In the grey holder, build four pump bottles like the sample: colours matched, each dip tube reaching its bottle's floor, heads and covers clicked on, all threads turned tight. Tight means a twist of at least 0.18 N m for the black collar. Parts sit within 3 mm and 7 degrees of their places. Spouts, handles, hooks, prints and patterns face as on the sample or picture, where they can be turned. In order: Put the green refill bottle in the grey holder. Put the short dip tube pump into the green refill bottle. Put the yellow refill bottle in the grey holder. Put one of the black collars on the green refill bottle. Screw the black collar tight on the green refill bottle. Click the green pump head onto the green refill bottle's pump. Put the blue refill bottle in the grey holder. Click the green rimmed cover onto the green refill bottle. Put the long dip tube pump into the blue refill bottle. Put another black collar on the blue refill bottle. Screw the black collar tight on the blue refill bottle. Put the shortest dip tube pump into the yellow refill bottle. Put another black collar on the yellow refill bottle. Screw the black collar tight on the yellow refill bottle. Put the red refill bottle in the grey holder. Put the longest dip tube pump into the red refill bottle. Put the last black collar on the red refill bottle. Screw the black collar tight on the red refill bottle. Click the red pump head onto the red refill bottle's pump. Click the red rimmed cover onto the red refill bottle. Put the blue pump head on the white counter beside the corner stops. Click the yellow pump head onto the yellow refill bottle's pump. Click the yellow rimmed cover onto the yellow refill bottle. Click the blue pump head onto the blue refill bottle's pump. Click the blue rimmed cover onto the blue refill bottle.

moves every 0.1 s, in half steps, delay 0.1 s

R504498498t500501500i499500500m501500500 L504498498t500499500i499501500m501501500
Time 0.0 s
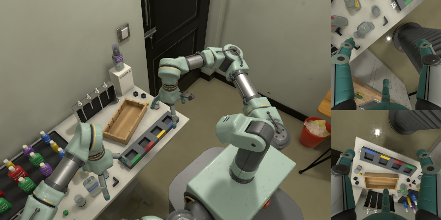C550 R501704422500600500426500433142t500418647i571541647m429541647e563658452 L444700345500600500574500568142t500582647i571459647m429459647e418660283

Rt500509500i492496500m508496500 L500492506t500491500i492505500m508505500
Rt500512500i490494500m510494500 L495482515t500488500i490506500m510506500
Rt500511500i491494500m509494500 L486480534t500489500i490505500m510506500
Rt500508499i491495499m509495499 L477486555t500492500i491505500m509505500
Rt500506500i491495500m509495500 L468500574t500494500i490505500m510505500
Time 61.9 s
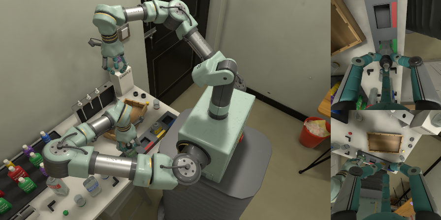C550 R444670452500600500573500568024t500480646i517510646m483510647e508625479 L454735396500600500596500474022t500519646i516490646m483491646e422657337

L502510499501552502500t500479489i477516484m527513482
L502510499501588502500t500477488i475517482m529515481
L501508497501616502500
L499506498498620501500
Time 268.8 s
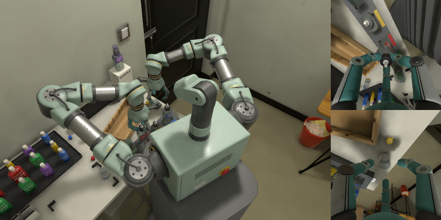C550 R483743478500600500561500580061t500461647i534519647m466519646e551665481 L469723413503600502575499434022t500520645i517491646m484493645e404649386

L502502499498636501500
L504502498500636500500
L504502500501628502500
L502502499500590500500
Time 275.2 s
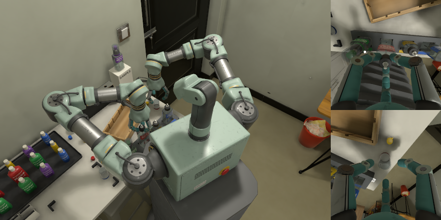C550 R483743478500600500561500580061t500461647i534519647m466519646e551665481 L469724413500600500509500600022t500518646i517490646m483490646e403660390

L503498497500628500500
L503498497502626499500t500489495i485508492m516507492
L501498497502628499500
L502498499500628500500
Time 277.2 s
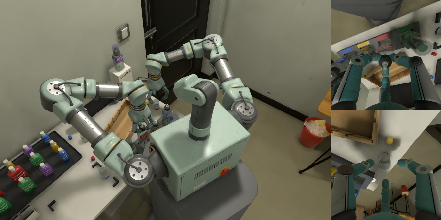C550 R483743478500600500561500580061t500461647i534519647m466519646e551665481 L469724414500600500451500413022t500518645i517490646m483490646e408644388

hold
L501498497500496500500t500492497i488506495m513505494
L501498497500488500500t500497499i496502498m504502498
L501498497500474500500t500501500i501500500m499500500
L501496497500456500500t500502500i502499500m498499500
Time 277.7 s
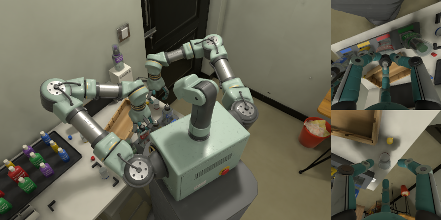C550 R483743478500600500561500580061t500461647i534519647m466519646e551665481 L469724413500600500453500412023t500518646i517490646m483490646e408644388

L501496497500426500500t500503500i502498500m497499500
L501498497500396500500
L502498499500376500500e494514502
L501498497500370500500t500502500m499499500
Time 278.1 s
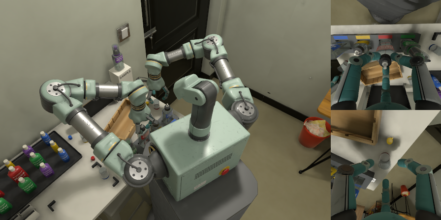C550 R483743478500600500561500580061t500461647i534519647m466519646e551665481 L469724413500600500491500400029t500521646i520489646m480489646e407645388

L502498499500370500500t500502500i501500500
L501498497500370500500t500503500
L501498497500368500500i501499500m499499500
L501498497500368500500i501499500
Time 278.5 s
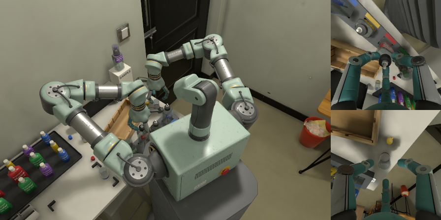C550 R483743478500600500561500580061t500461647i534519647m466519646e551665481 L469724413501600500564500423032t500524646i521488646m479488646e406648388

L501498497500368500500
L501498497500370500500
L501498497500370500500
L501498497500368500500
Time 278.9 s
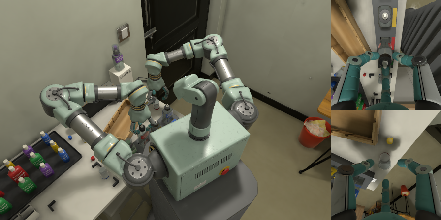C550 R483743478500600500561500580061t500461647i534519647m466519646e551665481 L469724413501600500598500483034t500525646i521487646m478487646e405652389

L502498499500368500500
L502498499500368500500
L501498497498370501500
L501498497498370501500
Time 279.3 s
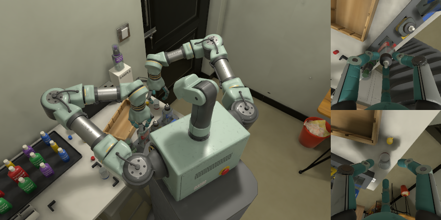C550 R483743478500600500561500580061t500461647i534519647m466519646e551665481 L469724414500600500575499566034t500525646i522487646m478487646e404657389

L501498497500370500500
L502498499500368500500
L503498497500368500500
L501498497500368500500
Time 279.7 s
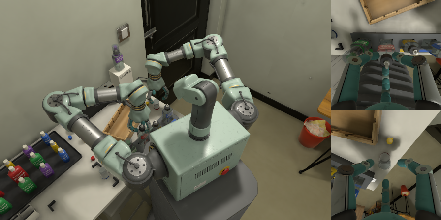C550 R483743478500600500561500580061t500461647i534519647m466519646e551665481 L469724413500600500516500599034t500525646i522487646m478487646e403662390

L501498497500370500500
L502498499500370500500
L503498497498368501500
L503498497498368501500e500526504
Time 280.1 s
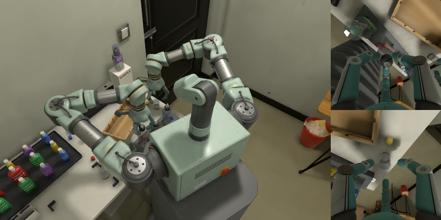C550 R483743478500600500561500580061t500461647i534519647m466519646e551665481 L469724413501600500432500574034t500525646i522487646m478487646e403668391

L501498497500368500500
L502498499500370500500
L501498497500370500500
L501498497500376500500
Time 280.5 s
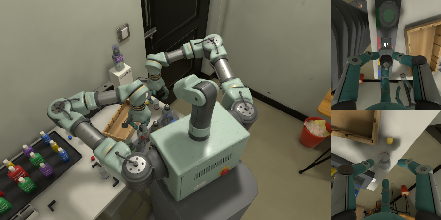C550 R483743478500600500561500580061t500461647i534519647m466519646e551665481 L469724413500600500400500503034t500525646i522487646m478487646e403673392

L501498497500412500500
hold
hold
hold
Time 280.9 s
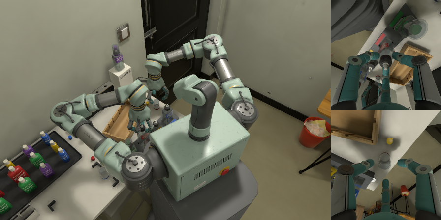C550 R483743478500600500561500580061t500461647i534519647m466519646e551665481 L469724413501600500415501448034t500525646i522487646m478487646e403678393

hold
L501498497500506500500t500496500i497502500m503502500
L501498497500510500500
L501498497500516500500i497502500m503502500
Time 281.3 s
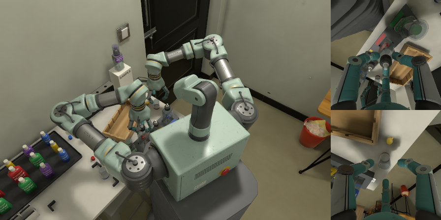C550 R483743478500600500561500580061t500461647i534519647m466519646e551665481 L469724413501600500414501449031t500523646i520488646m479488646e403678393

L502498499500526500500t500496500i496502500m504502500
L502498499500560500500i496502500
L502498499501596502500t500501500i500501500m500499500
L501498497501622502500t500493497i490507495m511506495
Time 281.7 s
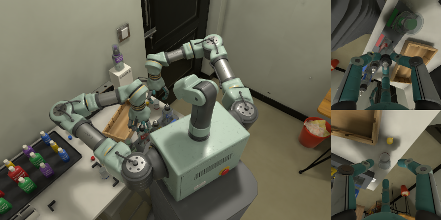C550 R483743478500600500561500580061t500461647i534519647m466519646e551665481 L469724414501600500407501463026t500520646i518489647m481489647e403677393

L501498497500632500500t500484492i480513487m522512487
L501498497500634500500t500478488i473516481m528516481
L501498497500634500500i475515482
L503498497502634499500i475515483m526514483
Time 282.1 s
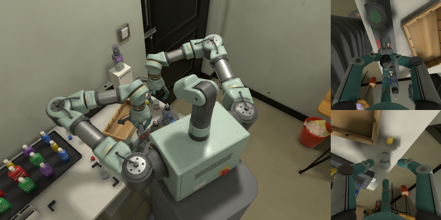C550 R483743478500600500561500580061t500461647i534519647m466519646e551665481 L469724414500600500412500547021t500519645i515491645m483491645e403670392

L503498497500634500500i476515483
L501498497500634500500
L501498497500634500500
L501498497500634500500
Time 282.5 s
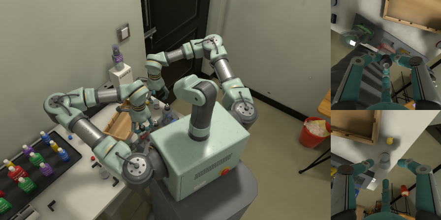C550 R483743478500600500561500580061t500461647i534519647m466519646e551665481 L469724413500600500473500596021t500518645i515491645m483491645e403664391

L501496497500636500500
L501498497500636500500
L501498497500634500500
L502500499500634500500
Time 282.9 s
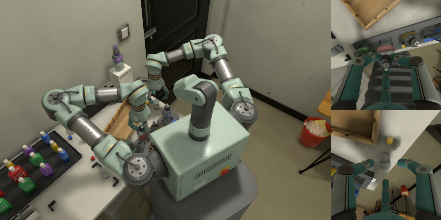C550 R483743478500600500561500580061t500461647i534519647m466519646e551665481 L469724413500600500552500585021t500518645i515491645m483491645e404658390

L501500497500634500500
L502504499500634500500
L501506497500634500500
L501506497500634500500
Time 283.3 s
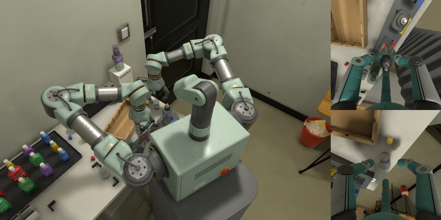C550 R483743478500600500561500580061t500461647i534519647m466519646e551665481 L469725414500600500598500521021t500518645i515491645m483491645e405654389

L501506497500634500500
L500506496500634500500
L500506496500636500500
L500506496500636500500
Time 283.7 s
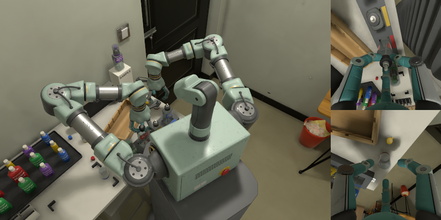C550 R483743478500600500561500580061t500461647i534519647m466519646e551665481 L469725414500600501582500443021t500518645i515491645m483491645e406650389

L500504496498636501500
L500504496498634501500
L500504496498628501500
L500500496500596500500
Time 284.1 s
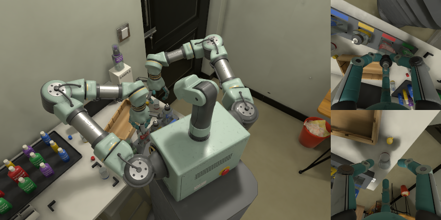C550 R483743478500600500561500580061t500461647i534519647m466519646e551665481 L469725414500600500515500401021t500518645i515490645m483491645e407646388

L500496496500562500500
L500494496500544500500
L501494497500544500500i477516484m526515482
L501494497500548500500
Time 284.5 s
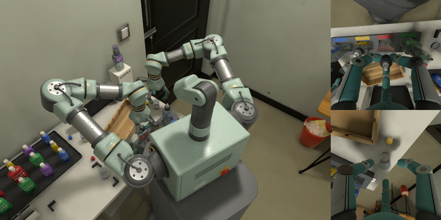C550 R483743478500600500561500580061t500461647i534519647m466519646e551665481 L469725413500600500477500403021t500518645i515490645m483491645e408644388

L501494497500544500500
L501496497500530500500i480519484m529511482
Li482520485m531509482
Li484521486m532508482
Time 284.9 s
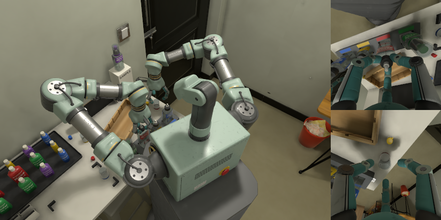C550 R483743478500600500561500580061t500461647i534519647m466519646e551665481 L469725413500600500453500412022t500518645i511488644m479495645e408643387

hold
Li484523485m533507481
Lt499485493i485515489m524509487
L502492499t500495498i496506497m509502497
L501486497t500501500i501500500m499500500
L501468497t500502500i502499500m499499500
L501448497t500503499i503499500m499498499
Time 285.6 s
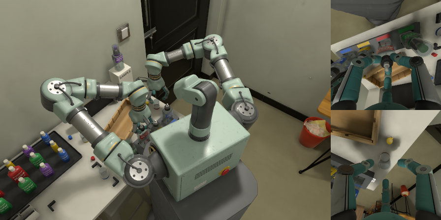C550 R483743478500600500561500580061t500461647i534519647m466519646e551665481 L469724413500600500452500412024t500520646i511487645m477495646e408643387

L499432498500498500500t500503500i504498500m498498500
L491430495500492500500t500506500i509498501m497494500e500456463
L466448486500474500500t500505501i509499501m498494501
L437472478498452501500t500504501i508500501m500494500
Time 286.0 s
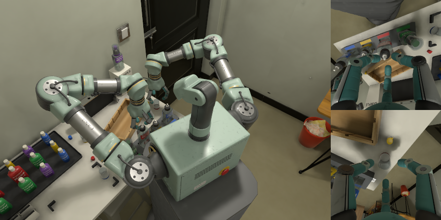C550 R483743478500600500561500580061t500461647i534519647m466519646e551665481 L469714413500600500453500412032t500524645i516485645m475492646e408637383

L408500471496424502500i504501501m501497500
L394518468496404502500i502501501
L391530467496392502500
L400536468497388503500t500501500i501500500m500499500
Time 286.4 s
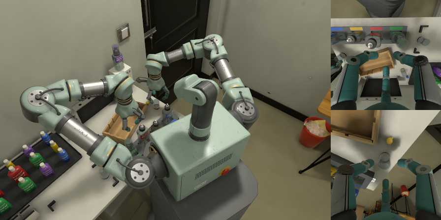C550 R483743478500600500561500580061t500461647i534519647m466519646e551665481 L455712410500600499490499400040t500528646i524486646m475487646e400637369

L410540470495388504500
L415542472496388506500
L418544475496388506500
L421546476496388506500e475542445
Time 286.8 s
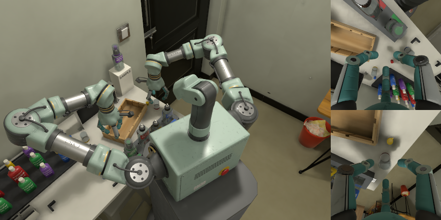C550 R482743478500600500561500580061t500461647i534519647m466519646e551665481 L437720404501600496555496417041t500529646i525486646m476486646e392646355

L423552476496388506500
L423556476497388508500
L425564477497388508500
L425572477498390510500
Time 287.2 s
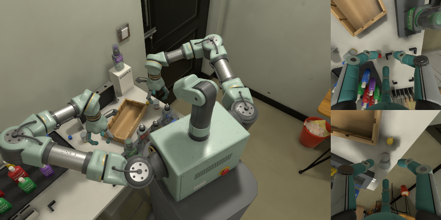C550 R482743478500600500561500580061t500461647i534519647m466519646e551665481 L423729400501600494596498471041t500529646i525486646m476486646e387654345

L433582480498396510500
L443588482497408508500
L462580487497430508500
L479564491498452505500
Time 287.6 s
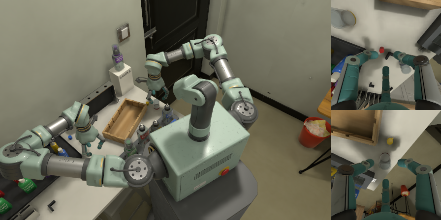C550 R482743478500600500561500580061t500461647i534519647m466519646e551665481 L410743396500600492594502534041t500529646i525486646m476486646e385665338

L494538496500474504500
hold
L504500500
hold
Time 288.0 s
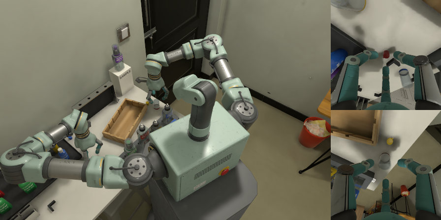C550 R482743478500600500561500580061t500461647i534519647m466519646e551665481 L407752395500600491584505554041t500529646i525486646m476486646e384670338

hold
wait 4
L504496500
hold
hold
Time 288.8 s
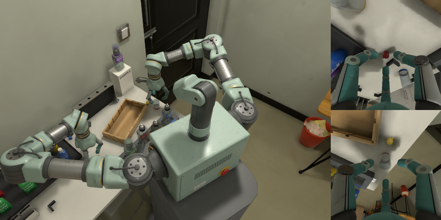C550 R482743478500600500561500580061t500461647i534519647m466519646e551665481 L407752396500600491584505554041t500529646i525486646m476486646e384670338

hold
L505510496t500497500i497502500m503502500
L505524491500502500500t500496500i496502500
L505536491t500496500i496502500m503502500
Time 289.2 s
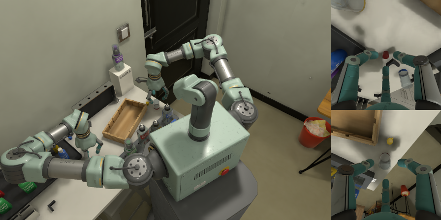C550 R482743478500600500561500580061t500461647i534519647m466519646e551665481 L408753396500600491584505554038t500527646i524486646m477486646e384670339

L502536495t500496500i496502500m503502500
L501524497t500496500i496503500m503502500
Lt500496500i496503500m503502500
Lt500496500i496503500m504502500
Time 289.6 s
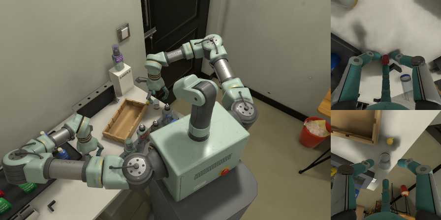C550 R482743478500600500561500580061t500461647i534519647m466519646e551665481 L408759395500600491584505553030t500523646i520488646m480488646e384673339

Lt500496500i496502500
Lt500496500i496502500m504502500
Lt500496500i496502500m504502500
Lt500496500i496502500
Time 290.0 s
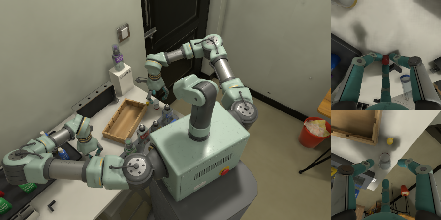C550 R482743478500600500561500580061t500461647i534519647m466519646e551665481 L408759395500600491584505553019t500517646i515492647m484491646e384673339

Lt500496500i496503500m504502500
Lt500501500i499501500m500501500
Lt500496498i494504496m506504497
Lt500491495i488507492m512507493
Lt500487493i484509490m516509490
